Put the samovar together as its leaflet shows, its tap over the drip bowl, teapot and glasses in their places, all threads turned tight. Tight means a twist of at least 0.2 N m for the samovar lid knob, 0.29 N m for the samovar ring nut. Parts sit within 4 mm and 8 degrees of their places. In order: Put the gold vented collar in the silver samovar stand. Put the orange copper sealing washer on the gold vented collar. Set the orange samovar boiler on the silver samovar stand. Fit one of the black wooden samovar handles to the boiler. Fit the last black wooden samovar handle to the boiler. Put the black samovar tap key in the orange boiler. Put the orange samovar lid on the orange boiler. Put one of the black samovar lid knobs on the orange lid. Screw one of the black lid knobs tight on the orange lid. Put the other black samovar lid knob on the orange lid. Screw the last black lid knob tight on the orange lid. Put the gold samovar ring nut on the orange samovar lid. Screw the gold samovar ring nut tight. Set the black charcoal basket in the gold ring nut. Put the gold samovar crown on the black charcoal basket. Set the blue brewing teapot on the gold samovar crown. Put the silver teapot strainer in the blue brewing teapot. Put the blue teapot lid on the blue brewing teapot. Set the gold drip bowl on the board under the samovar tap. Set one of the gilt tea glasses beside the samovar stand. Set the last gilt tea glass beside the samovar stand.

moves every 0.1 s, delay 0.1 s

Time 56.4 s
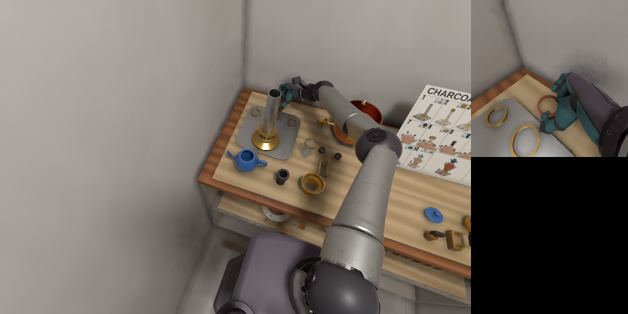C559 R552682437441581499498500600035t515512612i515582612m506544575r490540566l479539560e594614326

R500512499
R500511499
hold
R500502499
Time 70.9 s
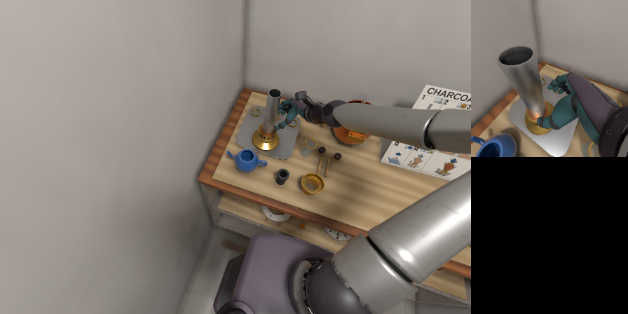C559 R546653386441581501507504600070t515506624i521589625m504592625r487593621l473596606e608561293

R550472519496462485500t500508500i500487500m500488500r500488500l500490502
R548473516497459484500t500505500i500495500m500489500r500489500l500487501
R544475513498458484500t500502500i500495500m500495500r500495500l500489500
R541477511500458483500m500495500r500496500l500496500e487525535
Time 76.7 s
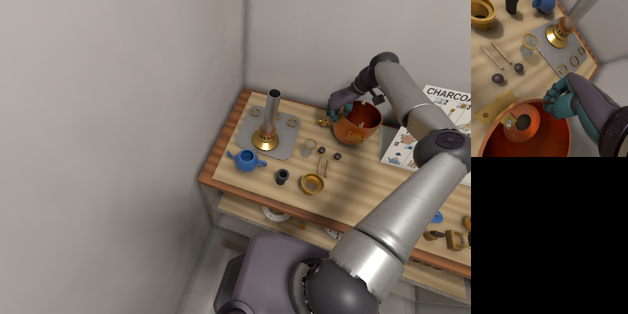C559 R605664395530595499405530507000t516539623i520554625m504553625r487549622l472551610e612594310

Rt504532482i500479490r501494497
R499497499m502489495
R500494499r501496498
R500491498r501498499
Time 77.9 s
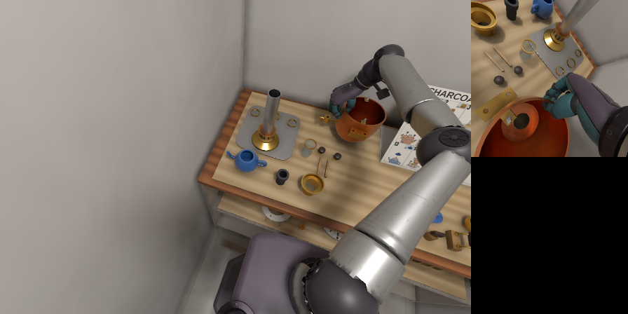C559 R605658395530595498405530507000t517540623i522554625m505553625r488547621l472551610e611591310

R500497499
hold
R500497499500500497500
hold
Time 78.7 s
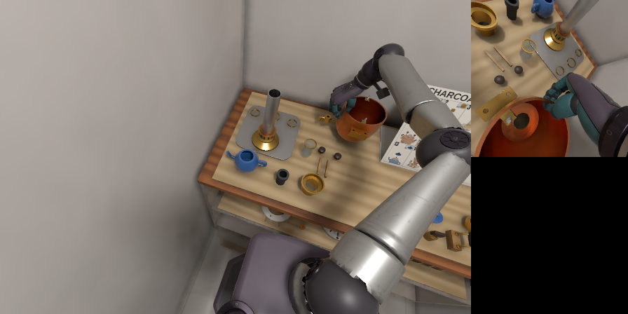C559 R605658395531595498405531507000t517540623i522554625m505553625r488547621l472551610e612592310

R488470496500507498500
R484461495500510498500
R480454494500514498500
R477450494500517498500
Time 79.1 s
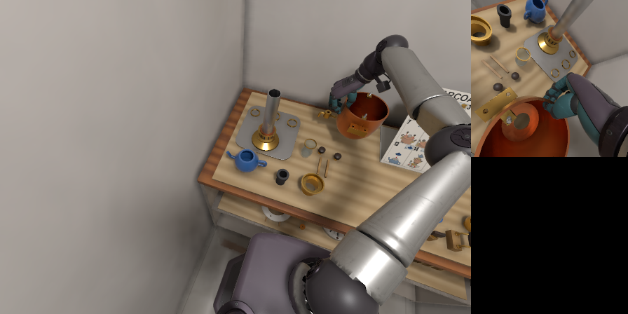C559 R602649394531595496406531515000t517540623i522554625m505553625r488547621l472551610e612587307

R474449495500520498500
R473450497501522499500
R472452500501523499500
R472454501500523498500t501531483m500488493
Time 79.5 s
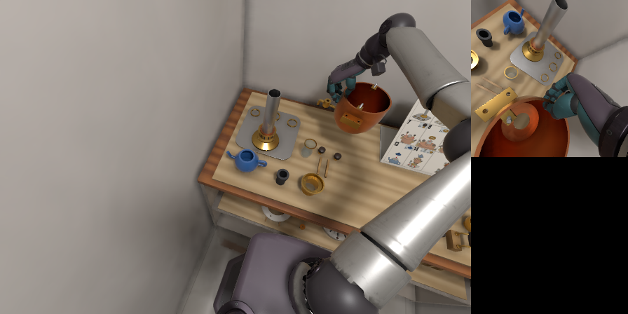C559 R593633392529595490412531536000t517540623i522554625m505553625r488547621l472551610e610576303

R472456503500523498500
R472458504500523498500
R472459504500523499500
R472460504499524499500
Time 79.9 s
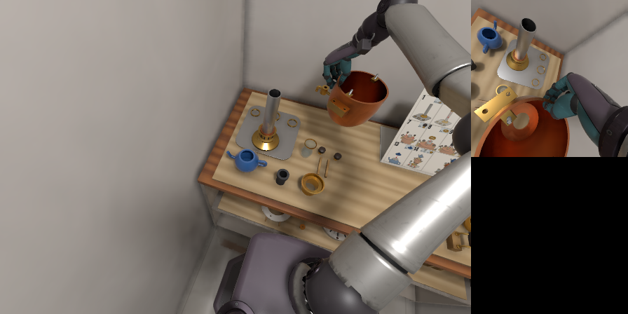C559 R584619393525595483425530559000t517540623i522554625m506553625r488547621l472551610e605566301

R472461505499524498500e477483502
R472461506499524498500e476485503
R471462506499523498500e474486504
R470462506499523499500e470485505
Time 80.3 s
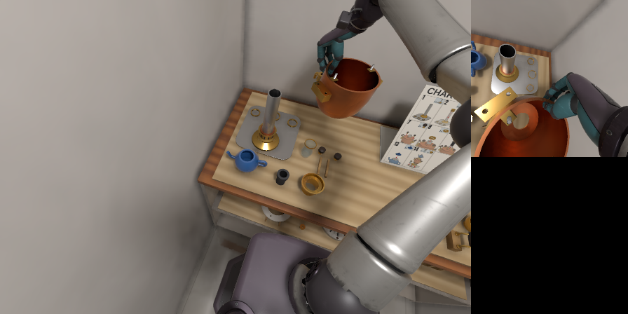C559 R574607395520595477444530577000t517540623i522554625m506553625r488547621l472551610e598559300

R468463507499523499500e468486507
R465464507499523499500e466489509
R461466508499523499500e463492512
R457470509499523499500e461495514
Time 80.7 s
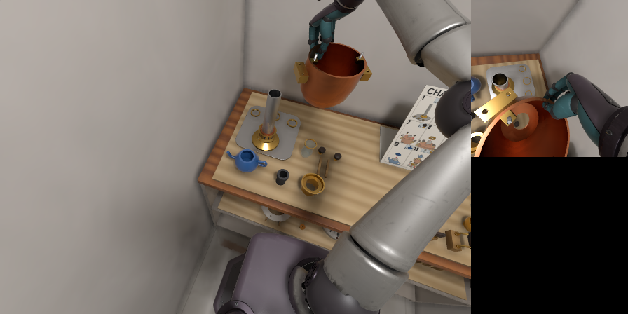C559 R563596398513596473467529590000t517540623i522554625m506553625r488547621l472551610e588553302

R453478509499522499500t500531484m499487493e460499517
R451488510499520499500e461503518
R455501509498517499500e467506516
R461511507498514499500e474507514
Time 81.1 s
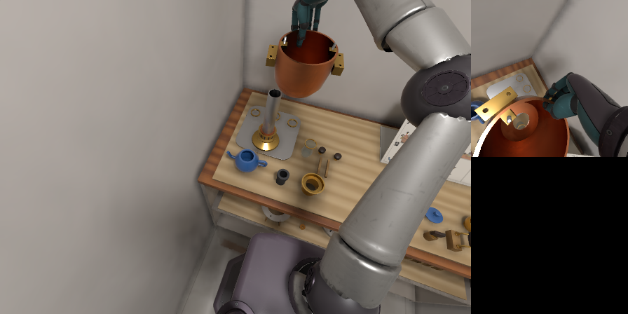C559 R547590401506596472490529595000t517540623i522554625m501552624r488546621l472551610e576551306

R474516504498510499500i498478489m503491495r500498499e484506509
R484516501498507499500e492506506
R493510499e496505503
R497504499e498505502
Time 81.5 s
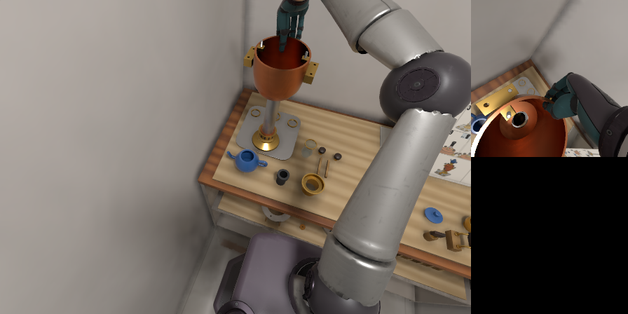C559 R538596403504596471502529596000t517540623i520554625m502551624r488545620l472551610e570552309

Rt499530484i499477488r500501500e499504502
hold
R501497498498500501500
Rr500499500
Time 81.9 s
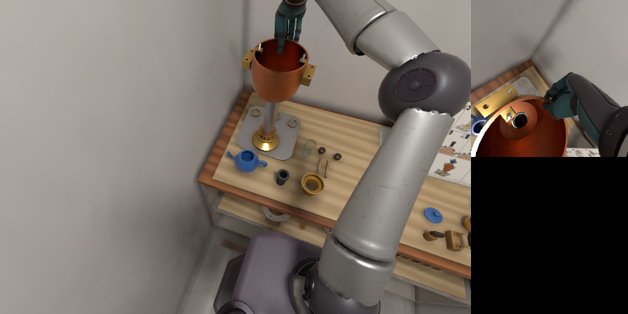C559 R537597403504596471503529596000t517540623i521554625m502551624r488545620l472551610e570552309

R501497498498500502500
R501497498
hold
hold
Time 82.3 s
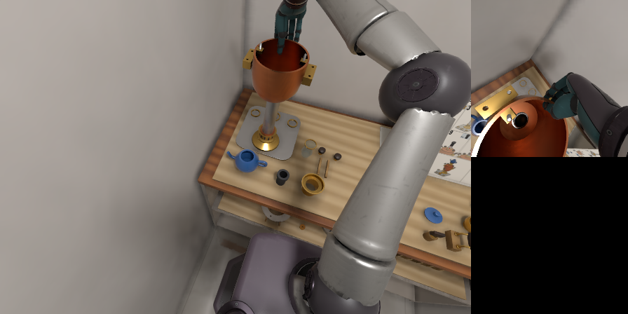C559 R538597403503596471502529596000t517540623i522554625m502551624r488545620l472551610e570553309

hold
hold
R501497497t498530484m503490494
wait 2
R501496497m499490495
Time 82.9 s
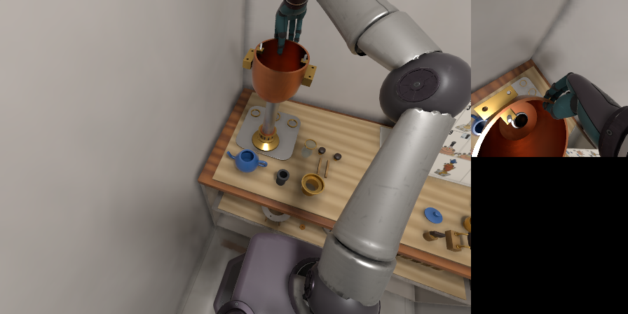C559 R538597403502596470502529596000t517540623i522554625m506553624r488545620l472551610e571553309

hold
hold
hold
hold
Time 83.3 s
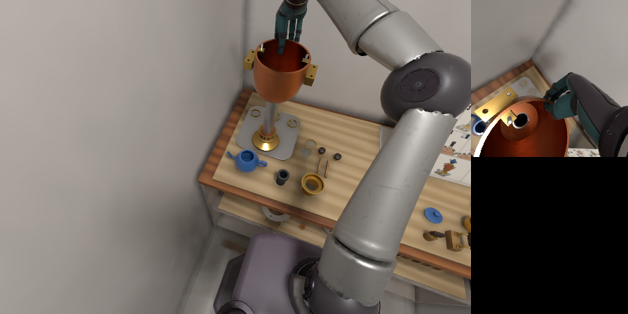C559 R538597403502596471502529596000t516540623i522554625m504552624r488545620l472551610e571552309

hold
Rr501498499
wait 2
R501499499498499499500t498530485r501496498
R501502499497498499500
R501504499
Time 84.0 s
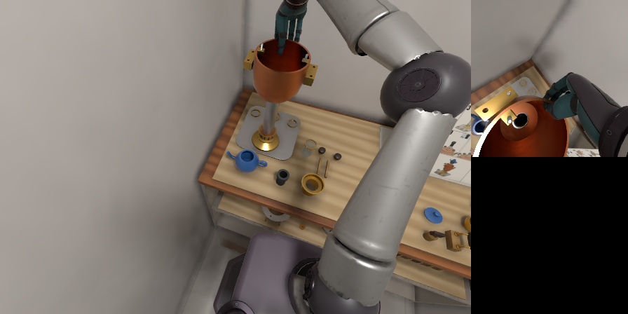C559 R538597403503595470502530596000t516540623i522554625m504552624r489545620l472551610e571552309

R501504498
R501504498
R501503498
hold
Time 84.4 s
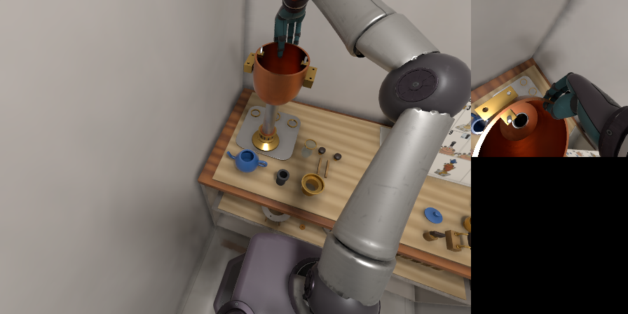C559 R538600403504595470501530595000t516540623i522554625m504552624r489545620l472551610e571553310

R500500498
hold
hold
hold
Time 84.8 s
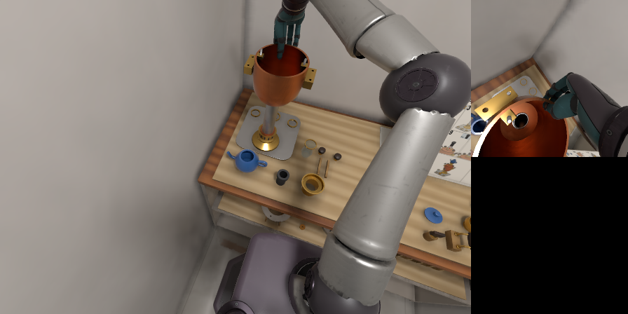C559 R538601403504595470501530595000t516539623i522554625m504552624r489545620l472551610e571553310

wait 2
R501502498498500500500r500496497
R501508498498499500500
R501518498
R501526498
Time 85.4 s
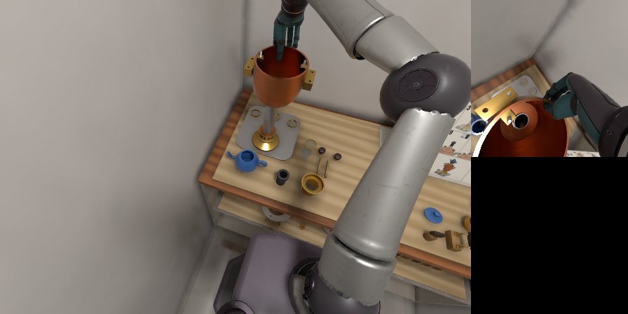C559 R538603403505595469500531595000t516539623i522554625m504552624r488544619l472551610e571553310

R501534498
R501540498
R501543498
R501544498
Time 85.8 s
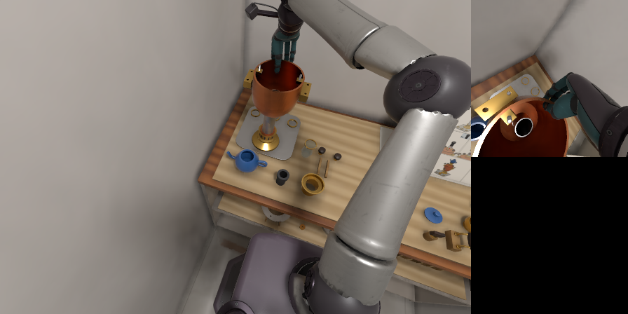C559 R538615403505595469500531595000t516539623i522554625m504552624r488544619l472551610e573554310

R501544498e506514506
R501543498e506515507
R501541498e505515508
R500538499e503514509
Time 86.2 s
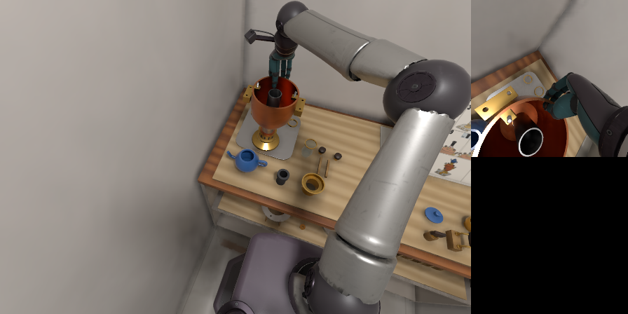C559 R538631403505595469500531595000t516539623i522554625m504552624r488544619l472551610e575557312

R500530499e502512508
R500523499e501510507
R500515498e501508505
R501510498
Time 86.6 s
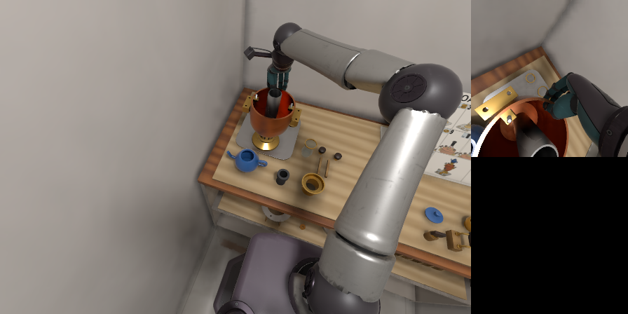C559 R538642403504595470500530595000t516539623i522554625m504552624r488544619l472551610e576560314

hold
hold
R500499498
hold
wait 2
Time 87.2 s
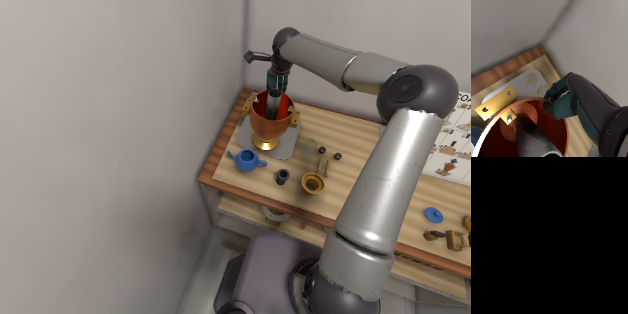C559 R538644403505595469500531595000t516540623i522553625m504552624r488544619l472551610e576561315

hold
R500501498500500500500t498516494i499488495m501496498r501498499
Rt500501500i500499500m500499500r500499500
Rt500498500i500502500m500502500r500502500l500502500
Rt500496500i500504500m499505500r499504500l500505500
R501501498t499490500i500511500m500509500r499515501l500513500
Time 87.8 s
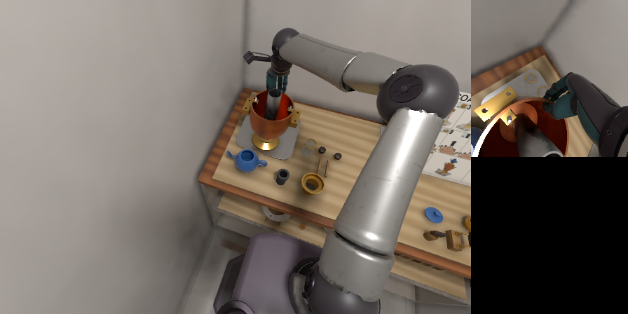C559 R538644403505595470500530595001t516537624i522555625m504552624r488544619l472551610e576561315

Rt499482500i500517500m500519501r499523502l500521500
Rt499487500i499515500m500515501r499518502
Ri499508500r501511501
Rt500499500m500503500r501507501l500504499
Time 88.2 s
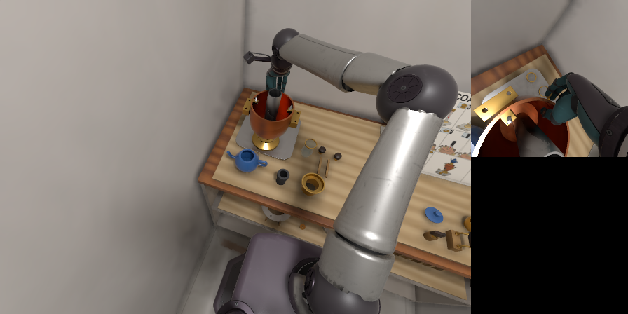C559 R538644403505595469500531595031t515523624i522570625m504569625r487565621l472570610e576562316

hold
R501495499l500501500
R501487499r500502500
R500476499
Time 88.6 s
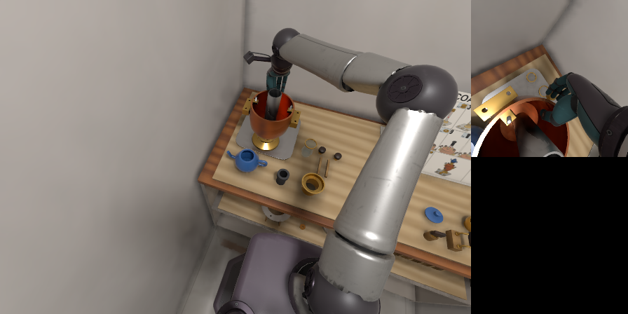C559 R538644403505595469500531595035t515522624i521572625m504572625r488571622l472574609e576562316

R500465498
R500458498
R501454498
R501458499
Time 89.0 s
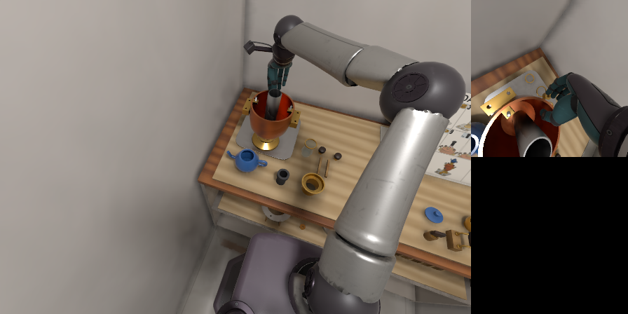C559 R538634403505595469500531595035t515522624i521572625m504572625r488572622l472574609e575558313

R501465499e499495496
R500477499
R501487499
hold
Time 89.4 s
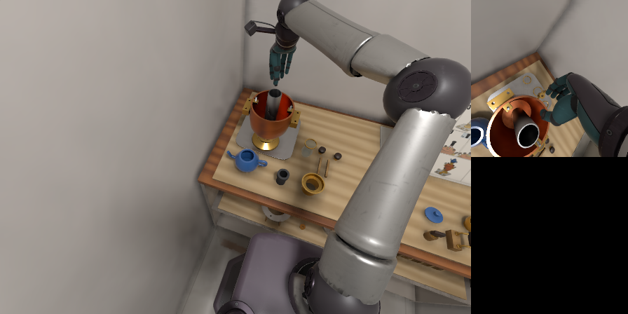C559 R538623403505595469500531595035t515522624i521572625m504572625r488572622l472574609e574556311

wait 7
R501499499
hold
hold
Rt500499501i500502501
Rt500492502i501510502m500506501r500495498l500499500
Rt500480502i502520502m501517502r501481487l503485496
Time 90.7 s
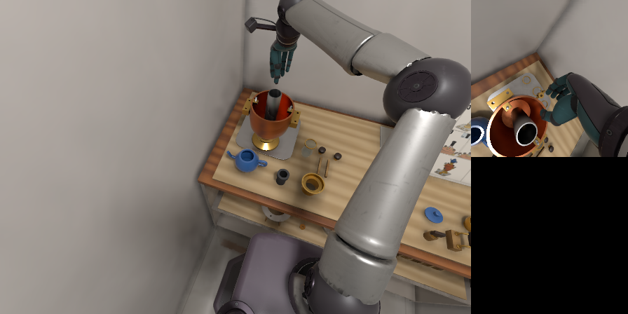C559 R538621403505595469500531595035t515522624i521572625m504572625r488572622l472574609e574556311

Rt500472499i502528499m502528501r502470467l506468480
Rt500474497i502521498m502528499r502473453l506467462
Ri501514497m502519498r501487460l502480458
Rt500492498r501497477l502496471
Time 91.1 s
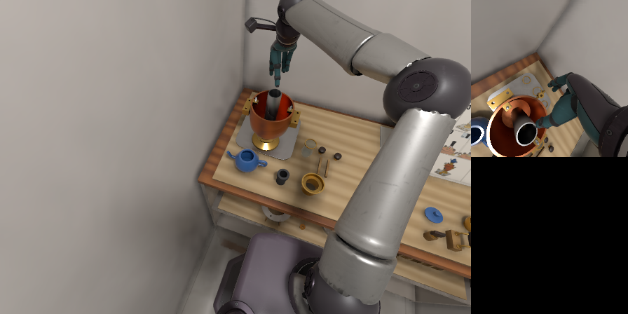C559 R538621403505595469500531595088t515496625i523600626m506597627r489543590l477543590e574556311

Rl501500489
Rm500501500r500501497l501500498
Rr500500498l500500498
R502499499t500508502i500495501m500495500l500501497
R510497497501501500500t500517502i500488501m500488500
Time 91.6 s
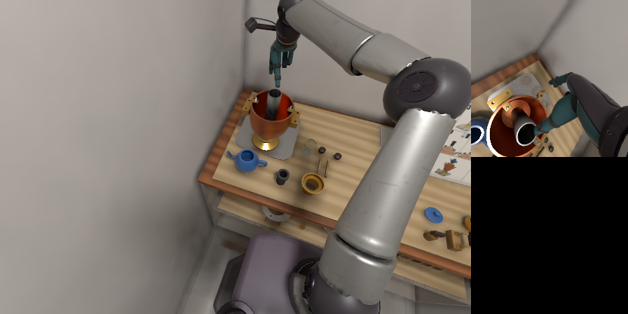C559 R538621403505595469500531595096t515488623i524604625m507606625r490540567l479538562e574556311

R521496494501503500500t500516501m500488500
R538496487501505500500t500511500m500488500
R551497480501508501500t500508499i500494499m500488500
R561501471501511501500t500512500i500491499m500488500e528482465
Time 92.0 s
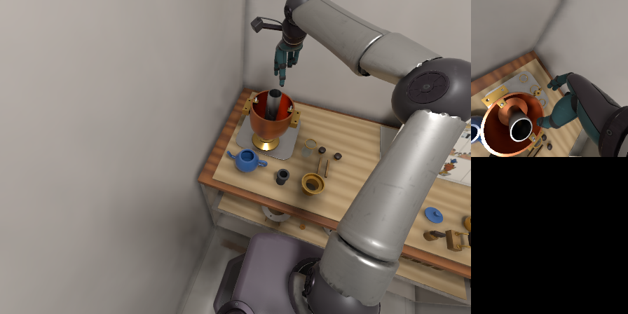C559 R544621402504595470503530595073t515504625i523592626m506593625r490540566l478539560e577554309

R565505464502513500500t500513500i500490500m500488500e527480458
R565510457502515500500t500512500i500489500m500488500e523478453
R564513452502517500500t500503500i500488500m500493500e517477451
R562516449502519500500t500506499i500495499m500496499l501500499e510477451
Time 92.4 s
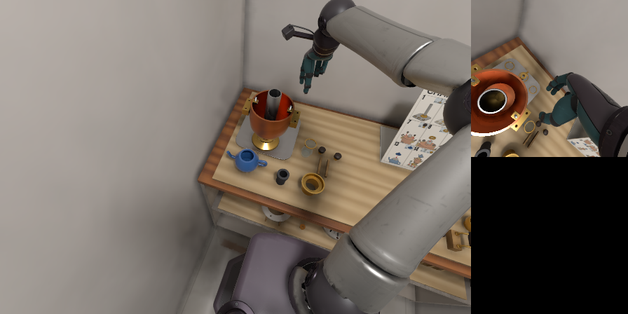C559 R564622392499596472516528595047t515517625i523581626m506579625r490540566l478539560e586547295

R561517448503520500500t500501500i500497500m500497500l501500500e504478453
R559517447503521499500t500508499i500496500m500495499l501500499e499480456
R559516446503521499500t502521495i499487498m499488497r500501498l500500498
R560514447502522499500t500504500i500498500m500498500r500501500l500499500
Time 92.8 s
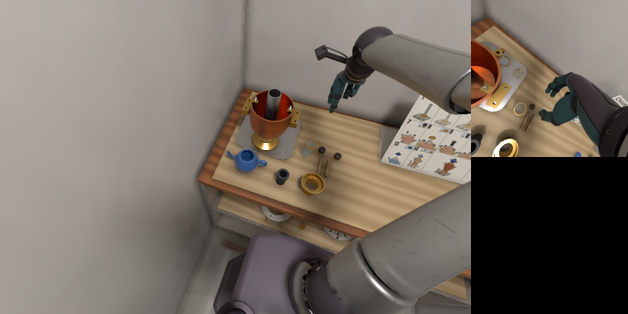C559 R585628376493597476537525590037t515522624i523574625m506573625r490540566l479539559e588539279

R561512447502523499500t500494501m500503501l500500501
R562511448503524499500
R562510449503524498500r500500501
R562509449503525498500e494494480
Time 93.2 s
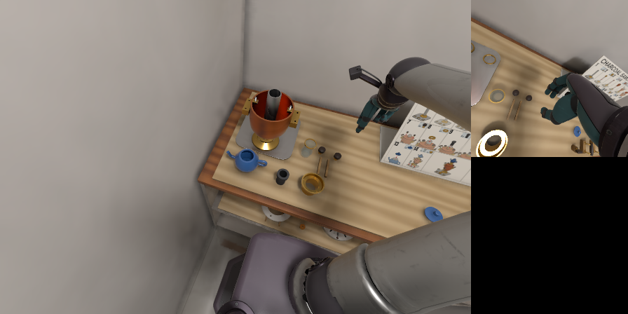C559 R605633359488598481559522578032t515524624i523572625m506571625r490541566l479539560e585534268

R562509450502525497500e497496484
R562510450502525497500
R562511450502525497500
R562512450502525497500
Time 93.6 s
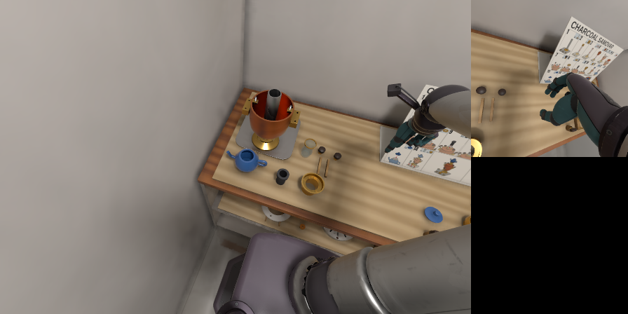C559 R626636343486598488580518558036t515521624i523572625m506572625r490541566l479539560e584533262

R561514449502525497500
R560515449502525497500e513506499
R560516449501524497500e517508500
R560517449501523496500e521510501
